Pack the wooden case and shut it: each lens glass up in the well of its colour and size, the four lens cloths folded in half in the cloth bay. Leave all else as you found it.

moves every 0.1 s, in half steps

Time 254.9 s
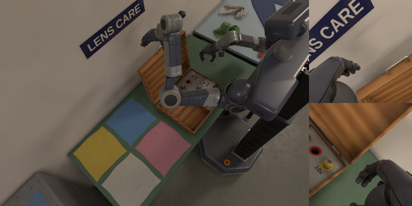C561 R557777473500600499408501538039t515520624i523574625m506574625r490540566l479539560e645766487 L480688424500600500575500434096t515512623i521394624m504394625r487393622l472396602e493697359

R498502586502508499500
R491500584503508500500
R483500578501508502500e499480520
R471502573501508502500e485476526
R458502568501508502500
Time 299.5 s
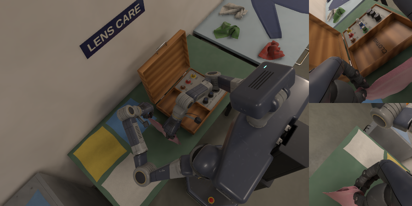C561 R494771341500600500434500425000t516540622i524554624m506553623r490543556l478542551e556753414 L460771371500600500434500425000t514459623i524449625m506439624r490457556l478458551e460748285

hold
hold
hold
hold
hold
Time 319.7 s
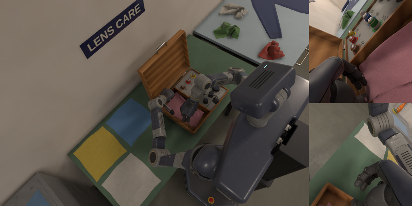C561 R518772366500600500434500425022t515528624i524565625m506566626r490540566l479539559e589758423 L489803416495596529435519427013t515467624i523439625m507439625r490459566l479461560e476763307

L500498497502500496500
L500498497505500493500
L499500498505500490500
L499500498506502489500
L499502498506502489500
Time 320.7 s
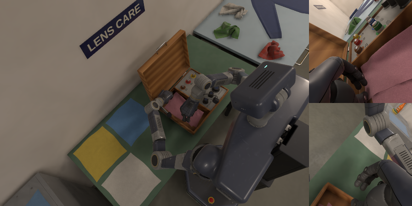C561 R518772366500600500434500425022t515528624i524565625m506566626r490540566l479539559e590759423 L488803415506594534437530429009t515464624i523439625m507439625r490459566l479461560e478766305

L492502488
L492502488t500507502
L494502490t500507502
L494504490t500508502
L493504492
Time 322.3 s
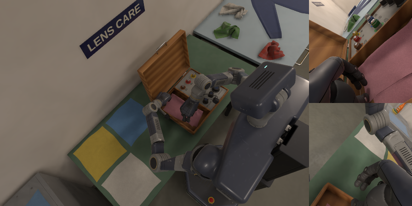C561 R519771366500600500434500425022t515528624i524565625m506566626r490540566l479539559e589759424 L485803411504595532437527427013t515467624i523439625m507439625r490459566l479461560e476766302

L492506491
L494506490497498503500
L492504488494498502500
L492504488494498502500
Lt500508501
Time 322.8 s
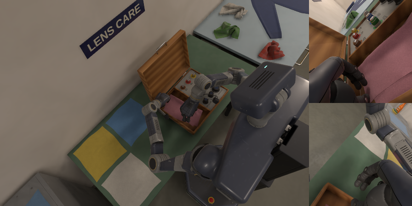C561 R518771366500600500434500425022t515528624i524565625m506566626r490540566l479539559e589759424 L483803409501596529438523425015t515469625i523439625m507439625r490459566l479461560e475765301

L496504493497500503500
Lt500507501
Lt500506501
Lt500505501
hold
Rt500496500i500505500m500504500 Lt500509501i500495500m500495501
Rt500487500i500513500m500513500 L500500497t500519500i500486500m500487500
R502498496t500483500i500517500m500517500 L502494496t500530498i500481500m500480500
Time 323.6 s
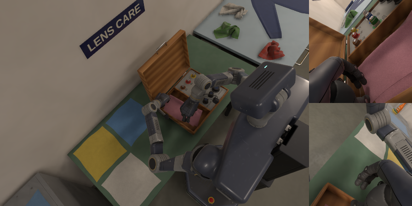C561 R519771366500600500434500425032t515523624i524571625m506571626r490540566l479539559e589759424 L483803408500596528438522425025t515474625i523434625m507434625r490459566l479461560e475765301

R502498493 L505484496t501530497i500483500m500483500
R502500493 L506474495t501523497
R502500487 L500464484497500500500t501519497
R499500480500502500500 L496456474493500501500t501514497
R494504471 L493454461487500501500t500511498
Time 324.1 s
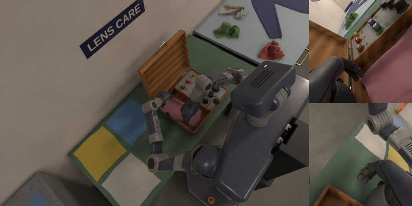C561 R519771364500600500434500425058t515510624i524583625m506583626r490540566l479539559e588759423 L484795407500597525437520425065t516497623i523417625m507417625r490459566l479461560e473763300

R491506468 L492456451482502500500
R488506465 L491452441477504501500t500503500e468464488
R486506462 L493448437477504501500t499489502e465460488
R482508455 L488454434479504500500t499487502
R477510449 L482462431482504500500
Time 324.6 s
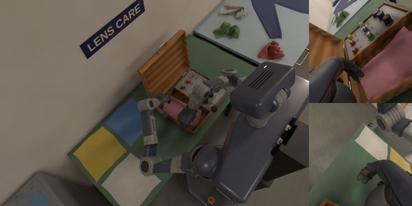C561 R515774354500600500433500425058t515510624i524583625m506583626r490540566l479539559e579759421 L481783390500600507435506424063t515495624i523417625m507417625r490459566l479461560e465755296

R470510441 L473474426487502501500t500495501
R463510436 L464486422490502501500
R457510432 L459496422e500500445
R454510432 L456502422e506504439
R454510432 L454506423e511508440
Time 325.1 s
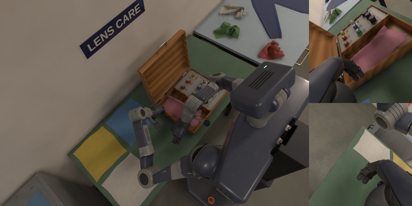C561 R504777337500600500433500425058t515510624i524583625m506583626r490540566l479539559e561758414 L471780370500600500434500425058t515490625i523417625m507417625r490459566l479461560e465755282

R454510432 L456506422e514506446
R454510432 L456504422e515504447
R454510432 L456504425e513502451
R458510436 L458504430e511500458
R463508445 L463504436e511498464
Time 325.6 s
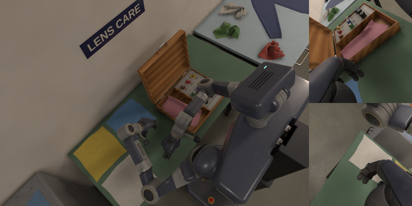C561 R490780318500600500433501425058t515510624i524583625m506583626r490540566l479539559e544754401 L458781349500600500434500425058t515490625i523417625m507417625r490459566l479461560e469756267

R469506455 L471502448
R477506464 L477502459
R485504476 L485502471
R491502484 L490500482
R498500491 L496498493
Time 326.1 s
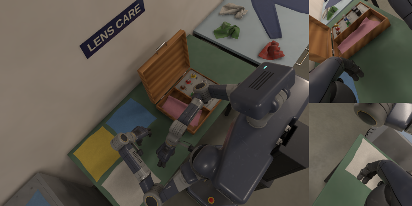C561 R484781309500600500433500425058t515510624i524583625m506583626r490540566l479539559e538752394 L452782339500600500434500425058t515490625i523417625m507417625r490459566l479461560e471756262

hold
R503498500
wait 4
L504498502
hold
hold
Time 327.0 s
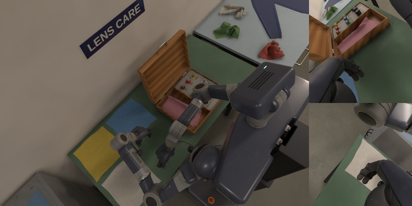C561 R484781309500600500433500425058t515510624i524583625m506583626r490540566l479539559e538752394 L452782339500600500434500425058t515490625i523417625m507417625r490459566l479461560e471756262

hold
B501504500
B503515500
B505529499
B507540499
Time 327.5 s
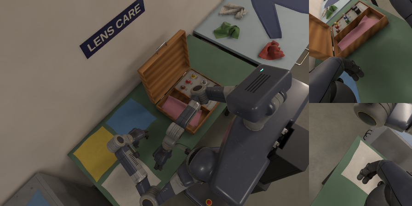C561 R478781304499600499433499426058t515510624i524583625m506583626r490540566l479539559e533752390 L446782334500600499434499425058t515490625i523417625m507417625r490459566l479461560e466756258

B507543500
B507539500
B505529499
B503514499
R511496509
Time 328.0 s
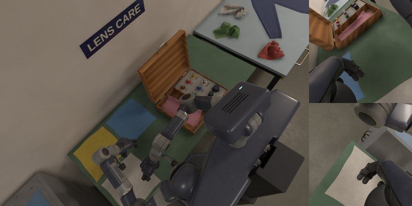C561 R464782293500600500433500426058t515510624i524583625m506583626r490540566l479539559e520752379 L432782323500600500434500425058t515490625i523417625m507417625r490459566l479461560e452756247

hold
hold
hold
hold
hold
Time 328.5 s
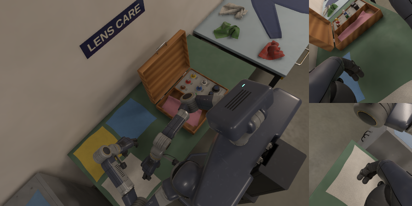C561 R465782294500600500433500426058t515510624i524583625m506583626r490540566l479539559e520752379 L433782324500600500434500425058t515490625i523417625m507417625r490459566l479461560e452756247

hold
hold
hold
R499500496 L498500494
R492504488 L492502488
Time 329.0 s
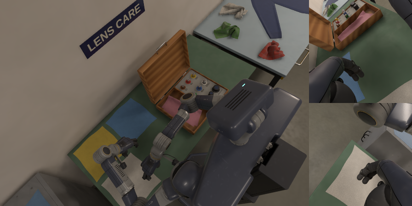C561 R464782294500600500433500426058t515510624i524583625m506583626r490540566l479539559e520752379 L432782323500600500434500425058t515490625i523417625m507417625r490459566l479461560e452756247

R487506482 L487506482
R482508476 L482508476
R475510468 L475510468
R469514461 L469514461
R463518455 L462516453
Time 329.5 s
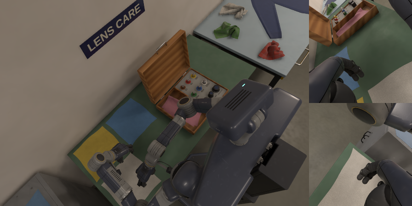C561 R457785285500600500433500426058t515510624i524583625m506583626r490540566l479539559e515750371 L425786315500600500434500425058t515490625i523417625m507417625r490459566l479461560e453756245

R461520449 L458518449
R460520448 L458518449e497486484
R460520450 L460518450e495484485
R467524459 L467524459e498492491
R477530470 L477528470e500498497
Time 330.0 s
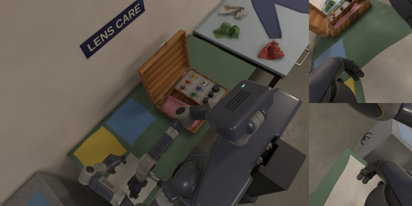C561 R446792272501600500433501426058t515510624i524583625m506583626r490540566l479539559e510746356 L414792302500600500434500425058t515490625i523417625m507417625r490459566l479461560e453753241

R487534482498498501500 L487532482e501502502
R493534492 L495536491
R500536497501500502500 L499536498
R503534497 L501532502
R503528500 L503526500
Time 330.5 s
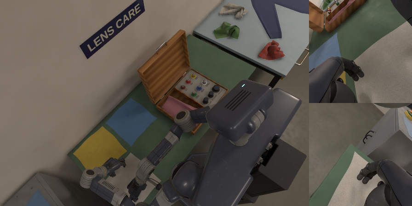C561 R444802270500600501434501425058t515510624i524583625m506583626r490540566l479539559e511748350 L412802301500600500433500425058t515490625i523417625m507417625r490459566l479461560e454755242

R501520502 L503520500
R504514502 L503514500
R506510500 L503508500
R503504500 L503504500
hold
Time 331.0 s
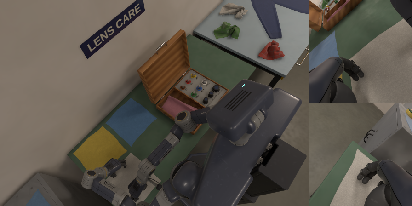C561 R444805271500600500434500425058t515510624i524583625m506583626r490540566l479539559e512749350 L412805301500600500434500425058t515490625i523417625m507417625r490459566l479461560e455757243

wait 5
R504496499
hold
R503498500
hold
hold
R503500500
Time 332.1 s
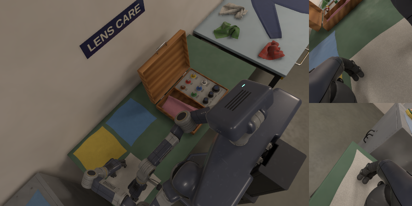C561 R444805270500600500434500425058t515510624i524583625m506583626r490540566l479539559e512749350 L412805301500600500433500425058t515490625i523417625m507417625r490459566l479461560e455757243

R503502500 L503500500
R504504502 L503502500
R504504502 L503502500501498502500
R501504502 L503502500
R501502502498500501500 L504502499
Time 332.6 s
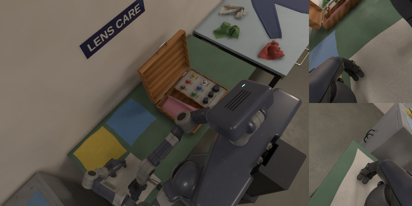C561 R444806271500600500434500425058t515510624i524583625m506583625r490540566l479539559e512749350 L412806301499600500434500425058t515490625i523417625m507417625r490459566l479461560e456757242

R503502500
L503500500
R503502500
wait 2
Rt501509500i500491500m500492500 Lt500493500i500508500m500508500
Rt500513500i500488500m500488500 Lt500489500i500512500m500512500
Ri500488500m500488500 L502502499i500512500m500512500
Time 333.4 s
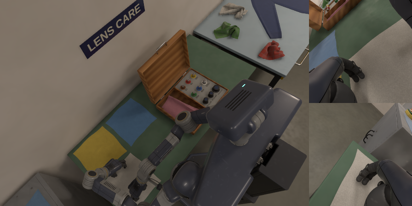C561 R444806271499600500434499425048t515514624i524576625m506578626r490540566l479539559e512750350 L412806301500600501434500425048t515486625i523423626m506423625r490459566l479461560e456757242

Rt500511500i500488500m500488500 Lt500489500i500513500m500512500
Rt500501500i500497500m500497500 Lt500488500i500511500m500510500
Rt501512498i499496499m500495498r500500499l500500499 Lt500488500i500502500m500505500
Rt502525494i499491497m499490496r500500497l501500497 Lt500495500i500500499m500504500
Rt503532491i499487496m499486495 Lt500499499i500506498m500501499
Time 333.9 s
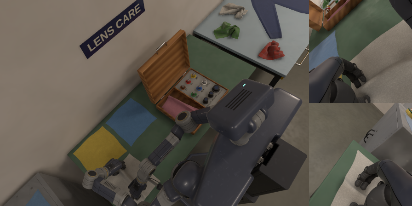C561 R445806271500600500434500425023t515527623i523564624m506565624r490540565l479539558e512750350 L413806301500600501434500425023t515471625i524429626m506436626r490459566l479461560e456757243

Ri499489497m499489496r500500497l501501497 Lt501490497i499513498m500506498r500500498l500500499
Rt501513496i499491498m500492498r500500497l501501498 Lt502481493i498517496m499510496r500500497l500500497
Ri499493499m500493499l500500498 L502502499t502475490i498519495m499512495l501500497
Rt501510497i499492499m500493499r500500497l500500498 Lt501484494r500500497
Rt500508497l500500498 Lt500494498i499505499m500504499r500500497l501499498
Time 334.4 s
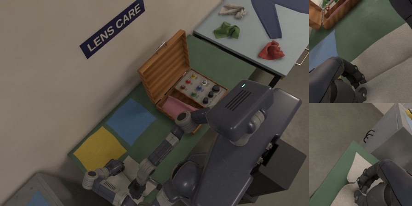C561 R444806270500600500434499425000t517543620i522556623m506555622r490540560l479539554e512750350 L412806300500600500434500425000t516457620i523443623m506445622r491459563l479461557e456757242

Rt500504499i500494499m500495500r500501497l500501498 Lt500497500i499504500m500502500l500500498
Rt499501500i500496499m500497500l500501498 Lt500500501i499502500m500501501r499500497l500500498
Rt499499502i500497500m500498501r499501498 Lt500502501i500502500l500500498
Rt499498502i500498500m500499501l500501499 Lt499503501i500501500r500500497l500499498
Rt499497502i500500501m500500501r499501499l500501500 Lt499504501m500500501r500499498
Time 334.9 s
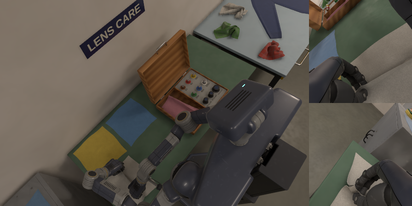C561 R444806271499600500434499425001t516538623i523554624m506554624r490541557l478541551e512750350 L412806300500600500434500425000t516459622i523444624m506445624r490460559l479460553e456757242

Ri500499500r500501501l500500501 Lt499504502i500500501r500498499
Rt499499500r500500503l501499502 Lt500504502i500499501m500499501r500499501l500500501
Rr500499504l501499503 L501500502500500500500t500507502i501493501m500493501r500501508l501502507
Rt499499500i500500501l501499503 Li501492501
Rt499498501r500499503l500499503 Li501491501l500501505
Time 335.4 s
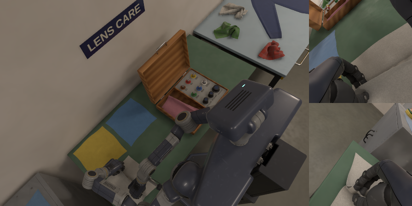C561 R444806270499600500434499425002t516537623i523553625m506554624r490541561l479540555e512750350 L412806301500600500434500425009t516465624i523441625m506440625r490460565l479461559e456757243

Lt499505501m501497501
Rm501500501r500500502l500500502 Lt499505500i501494500m501498500
R503498500r500500502 L503498500m501498500
Rm500499501 Lt499504500m500498500
Rt500501500i501500500m500499500l500500501 Li500500501m500499500
Lt500500501i499503500m499500500
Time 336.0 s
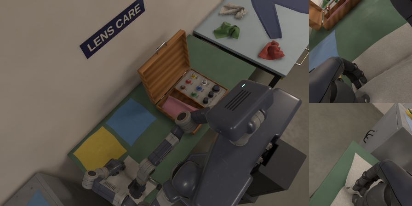C561 R444806270500600500434500425003t515535624i523553626m506554625r490540564l478540558e512750350 L412806301500600500434500425020t515470624i524434625m507437625r490460566l478461560e456757243

Ri500499500m500499500 Lt500499500i499504500m500501500
Lt500498500
hold
R503500500t500502500
Rm500499500r500500501
Rt500506499i500497499m500497499l501500500 Lt500495500i500504500m500505500
Rt501510497i499495498m500494498r500500498l501500498
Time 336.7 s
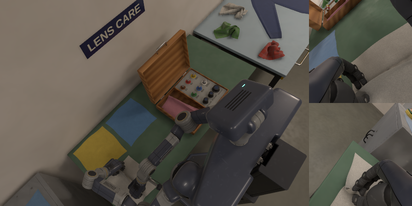C561 R444806270500600500434500425002t515536625i524552626m506553626r490540565l478540558e512750350 L412806301500600500434500425014t515468624i523439625m507439625r490460566l478461560e456757243

Rt501512496i499494498m499494497r500500497 Lt500495500i500505500m500505500
Rl501500498 Lt500494500i500505500m500505500
Rr500500497l501500498 Li500505500m500505500
Rl500500498 Lt500494500i500505500m500505500
Rr500500497l500500498 Lt500493500i500505500m500505500
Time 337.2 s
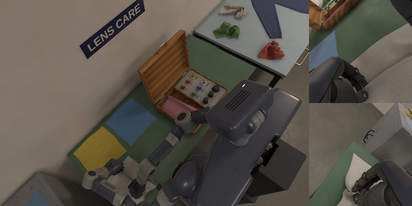C561 R444806270500600500434499425000t515539624i524551625m506551625r490540561l479540555e512750350 L412806301500600500434500425001t515462625i524446626m507447625r490460566l478461560e456757243

Rr500501497l500500498 Lt500492500i500505500m500506500
Rl500501498 Lt500491499i500506499
Rr500501498l500501498 Lt500491497i499505499m499505498l500500499
Rr500501498 Lt501484495i498508497m498509496r500500498l501499498
Rl500501499 Lt501480494i497509497m498510495r500500497l501500497
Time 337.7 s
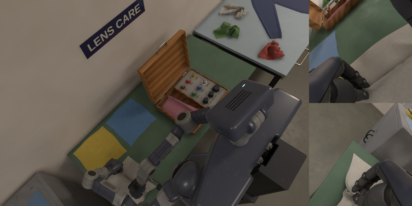C561 R444806270500600500434499425000t515539624i524551625m506551625r490541557l478541552e512750350 L412806301500600500434500425000t515462627i525449626m507449627r490460566l478461560e456757243

Rr500501499 Lt501480494r500500497l501499497
Rr499501499 Lr500500497
Lr500500497l501500498
Lr500500497l500500498
Lr500500497l500500498
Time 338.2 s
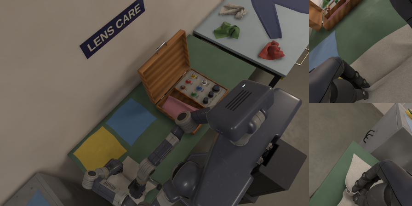C561 R444806270499600500434499425000t515539624i524551625m506551625r490542556l478541551e512750350 L412806301500600500434500425000t514462626i525449626m506449627r490460561l479460555e456757243

Lr500500497l500500498
Rr500501500 Ll500499498
Lr500499498l500499498
Ll500499498
hold
Lr499499499l500499499
hold
Lr499499499
Lr500499499
hold
Lr500499499
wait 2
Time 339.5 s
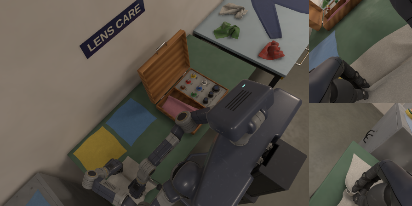C561 R444806270500600500434499425000t515539624i524551625m506551625r490543556l478541551e512750350 L412806301500600500434500425000t514462626i525449626m506449627r490457556l478458551e456757243

R503496500 L500500500
R503492500 L500496500
R501488502 L501490502
R503484500 L501484502
R504480499 L503480500
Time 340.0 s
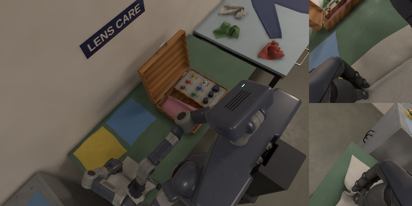C561 R444804271500600500434500425000t515539624i524551625m505551625r490543556l478541551e512749350 L412804301500600500434500425000t514462626i525449626m506449627r490457556l478458551e455757242

R504478499 L503478500
R503478500 L503478500
R503480500 L503480500
R504480499 L503480500
R504480499 L503478500
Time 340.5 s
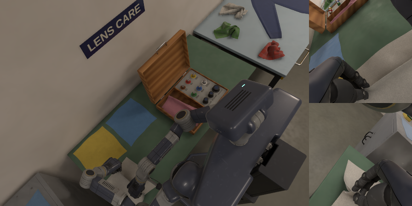C561 R445799271500600500434500425000t515539624i524551625m505551625r490543556l478541551e511748351 L412799301500600500434500425000t514462626i525449626m506449627r490457556l478458551e455756242

R503480500 L501478502
R503482500 L501482502
R504486499 L503488500
R504492499 L503492500
hold
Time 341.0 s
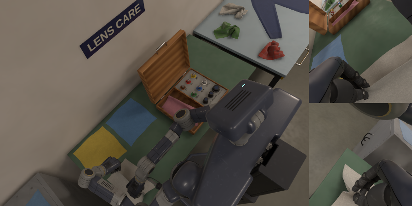C561 R445795270499600500434499425000t515539624i524551625m505551625r490543556l478541551e510747352 L412795301500600500434500425000t514462626i525449626m506449627r490457556l478458551e454754241

hold
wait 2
R503496500 L503496500
R503492500 L503492500
R504486502 L503486500
R504482502 L503482500
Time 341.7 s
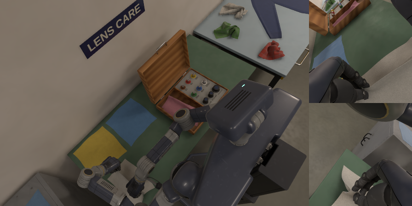C561 R445793271500600500434500425000t515539624i524551625m505551625r490543556l478541551e510746352 L412793301500600500434500425000t514462626i525449626m506449627r490457556l478458551e454754241

R506476500 L504478502
R506472500 L504472502
R505468503 L503466503e489482496
R505464503 L503462503e488478495
R505460503 L504460502e485474492
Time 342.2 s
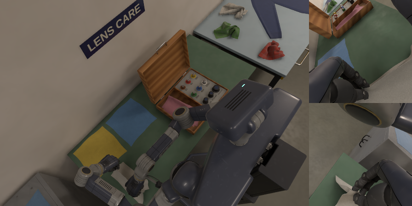C561 R445785271499600500434500425000t515539624i524551625m505551625r490543556l478541551e509744353 L412785301500600500434500425000t514462626i525449626m506449627r490457556l478458551e452751240

R507456505 L505456503e484468488
R510456512 L509458511e483470493
R516462518 L514462519500502500500e485472497
R521472530 L521472530e486476499
R526482539e506502540 L526480539e488486505
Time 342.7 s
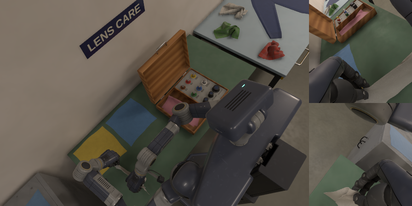C561 R449775276499600500434499425000t515539624i524551625m505551625r490543556l478541551e508742358 L416775306500600500434500425000t514462626i525449626m506449627r490457556l478458551e448743238

R529490546 L528488545e491498514
R531494548 L529494549e490502519
R532498549 L530496550
R532496549 L531496548
R532496549 L531496548
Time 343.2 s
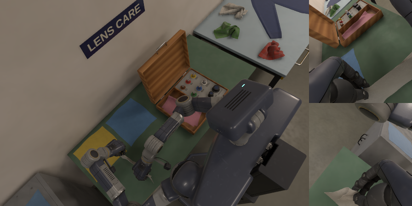C561 R456774290499600500434499425000t515539624i524551625m505551625r490543556l478541551e513746371 L423774319500600500434500425000t514462626i525449626m506449627r490457556l478458551e446744243

R532496549 L532496549
R532498549 L530494550
R532496549 L532494549
R533496548e527510540 L532496549e488496526
R533496548 L531496548
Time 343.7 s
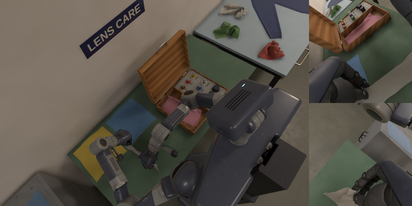C561 R464773302499600500434499425000t515539624i524551625m505551625r490543556l478541551e521750383 L431773331500600500434500425000t514462626i525449626m506449627r490457556l478458551e443745250

R533498548 L531496548500500500500
R533498548 L533498548
R535498546 L533498548
R535498546 L535496546
R535498546 L535496546
